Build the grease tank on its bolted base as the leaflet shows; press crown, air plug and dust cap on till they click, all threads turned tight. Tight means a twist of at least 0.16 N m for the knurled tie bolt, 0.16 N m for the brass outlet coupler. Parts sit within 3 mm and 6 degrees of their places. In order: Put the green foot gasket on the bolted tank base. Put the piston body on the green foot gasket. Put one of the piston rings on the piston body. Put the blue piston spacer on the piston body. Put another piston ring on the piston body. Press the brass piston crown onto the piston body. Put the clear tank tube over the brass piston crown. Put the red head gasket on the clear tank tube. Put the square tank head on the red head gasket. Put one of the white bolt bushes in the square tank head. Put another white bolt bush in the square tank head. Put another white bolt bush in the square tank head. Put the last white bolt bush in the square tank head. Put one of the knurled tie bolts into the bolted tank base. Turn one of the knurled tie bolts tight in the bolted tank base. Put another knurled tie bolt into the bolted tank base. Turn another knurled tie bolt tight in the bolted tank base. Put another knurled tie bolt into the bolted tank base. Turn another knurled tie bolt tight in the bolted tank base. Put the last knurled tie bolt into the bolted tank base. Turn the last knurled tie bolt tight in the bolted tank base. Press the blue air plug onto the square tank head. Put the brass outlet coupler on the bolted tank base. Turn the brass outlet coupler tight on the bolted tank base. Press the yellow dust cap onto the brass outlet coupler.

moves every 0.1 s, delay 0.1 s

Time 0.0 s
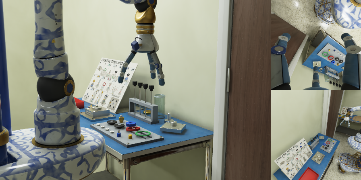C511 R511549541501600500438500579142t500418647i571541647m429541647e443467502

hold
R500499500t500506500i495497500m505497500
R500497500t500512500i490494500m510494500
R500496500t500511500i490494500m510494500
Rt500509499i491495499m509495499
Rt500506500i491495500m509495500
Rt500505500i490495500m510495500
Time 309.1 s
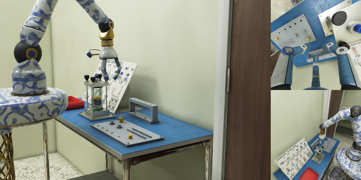C511 R471568676507599492537505593036t500474646i522513646m478513647e420457637

R526532472496503496500
R521538477496504497500
R516543483496504497500
R509546489496503496500
R503544495497503496500
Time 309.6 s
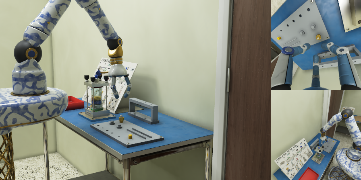C511 R485590661511598483544510589036t500474646i522513646m478513647e433466643

R500536499498503497500
R500525501498501498500
R500513500
hold
hold
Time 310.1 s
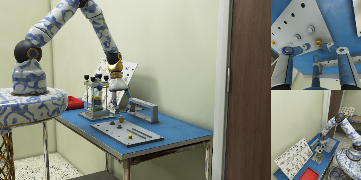C511 R485605661514597479547512588036t500474646i522513646m478513647e440475653

hold
R501507501
R501515501500501500500
R501520501
R500521500
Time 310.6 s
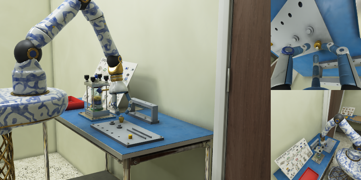C511 R486609661514597479548512587036t500474646i522513646m478513647e441477655

R500518500
R500513500
R500506500
hold
hold
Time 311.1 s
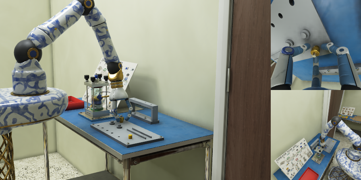C511 R486616661514597479548512587035t500474646i522512646m478513647e444483658

R500498499t500505500i497498501m505497500
R500496500
R500497500t500505500i496498500m505497500
Rt500505500i495497500m505497500
Rt500505500i495497500m505497500
Rt500505500m501499499
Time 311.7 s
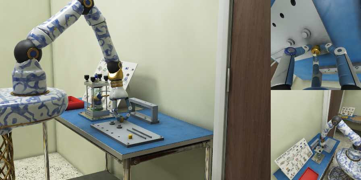C511 R486615661514597479547512587025t500480646i518510647m483510647e444482658

Rt500502499i496498498m505497498
R500499500t500507496i490494494m511494494
R500492500t500511494i484491491m517490491
R500482500t500513494i483491491m518490490
R500469500t500512494i484491491m517490490
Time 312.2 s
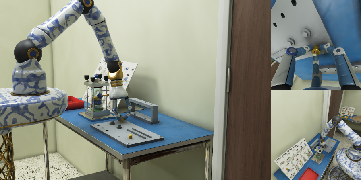C511 R486614661514597479547512587020t500482646i516509646m485509647e443481657

R500459500
R500453500m516490491
R501450500
R501448501
R500448501
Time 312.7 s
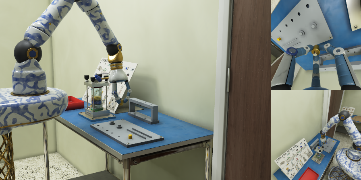C511 R486591661514597480548511587019t500483646i516509646m485509646e434468647

R498449504
R496451510
R491459521500500501500
R486468533
R482480541
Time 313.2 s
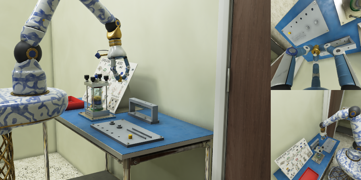C511 R483564666514597480548511587019t500483646i516509646m485509646e421458639

R479491545
R477498546
R475500545
R472500543i483492491
R469499541
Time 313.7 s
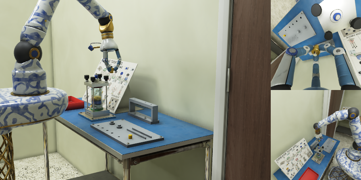C511 R472559690514597480548512587019t500483646i516509646m485509646e419460647

R466499539500499500500
R464500536
R461500533
R460502531
R463511528
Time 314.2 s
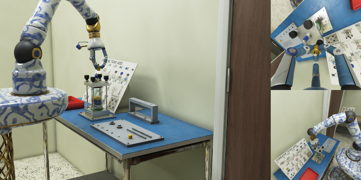C511 R452559711514597479547512587019t500483646i516509646m485509646e415464657

R467523522
R479535511
R492545500
R502549493
R505549490
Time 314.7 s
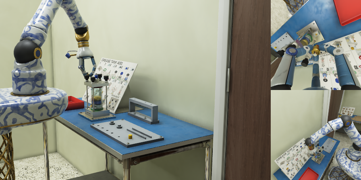C511 R438574721514597479547512587019t500483646i516509646m485509646e413470668

R506547489
R507543489
R505534491
R503523494
R502511497
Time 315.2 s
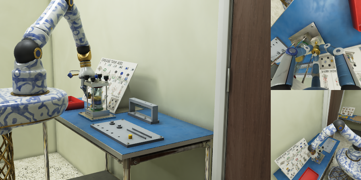C511 R441599716514597479547512588019t500483646i516509646m485509646e418479675

R501503499500501500500
R500500500
hold
R500500499
R503503497
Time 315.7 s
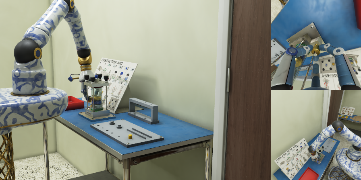C511 R442602715514597479548512587019t500483646i516509646m485509646e418481677

R506506495
R505507496
R502508498
R500508500
R500506501
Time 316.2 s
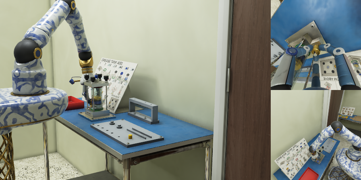C511 R443606713513597479548512587019t500483646i516509646m485509646e420482677

R499503500
R499502500
hold
hold
R499502500497502497500
R499502501494504494500
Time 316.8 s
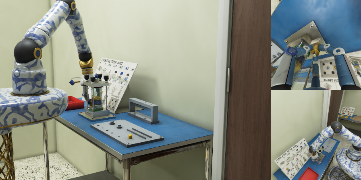C511 R444607713514597480547512587019t500482646i515509646m484508647e420483678

R499502501493509492500
R499502500495516490500
R499502500501530487500
R499502499507544484500i486492493m518491490
R499502499510550482500
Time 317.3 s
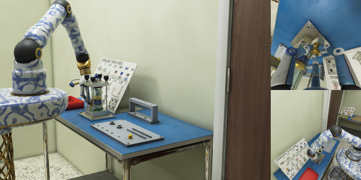C511 R443607714521593469572507569019t500482646i514509645m483508647e412488684

R500502500511552481500
R500502500511552481500t500510496m518489489
R500502500511551481500
R501502500511551481500t500508497i484492491m517487488e482506506
R501502500510551481500
